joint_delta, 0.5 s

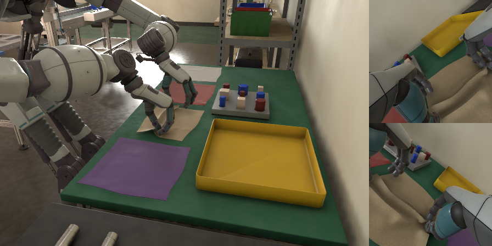R joints 73 64 -79 131 -155 66 -111, 554 -199 820, 0 -1 -100, 99 14 0, 0, tips 23 55 151, 29 76 153, 3 63 154. L joints 76 36 -79 125 22 -88 75, 570 -8 838, 0 0 -100, -99 14 0, 52, tips 21 -22 153, 30 -94 155, 6 -94 154. Torso joints 470. Base. Camera 840 -1034 1303, -20 86 -47, 97 23 0

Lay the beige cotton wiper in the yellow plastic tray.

R498499499497500497502500t503530485i500483494m504486493 L492501490489486514503499t500500500i500500500m500500500
